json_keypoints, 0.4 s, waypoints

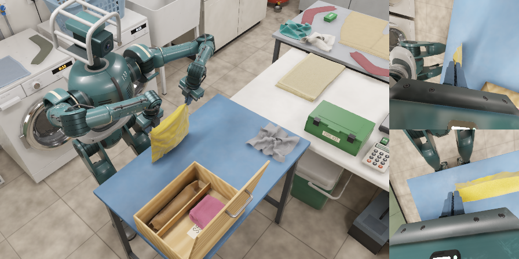R 293 9 1047, -29 2 -96, 2 100 1, 3. L 303 249 1047, -28 0 -96, 96 -1 -28, 3. Base. Camera 1146 -596 2084, -48 50 -72, 75 66 -4
{"right": {"points": [328.4, 7.2, 1161.9, 293.2, -2.2, 1047.0, 293.6, 20.4, 1047.2]}, "left": {"points": [336.9, 249.8, 1162.6, 314.2, 249.2, 1044.2, 292.4, 249.3, 1050.6]}, "base": [0.0, 0.0, 0.000]}

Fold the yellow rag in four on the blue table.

{"right": {"points": [354.9, 6.8, 1147.8, 323.1, -4.1, 1031.9, 323.6, 21.6, 1032.2]}, "left": {"points": [362.2, 249.9, 1148.2, 343.7, 248.9, 1029.0, 319.6, 249.1, 1035.3]}}
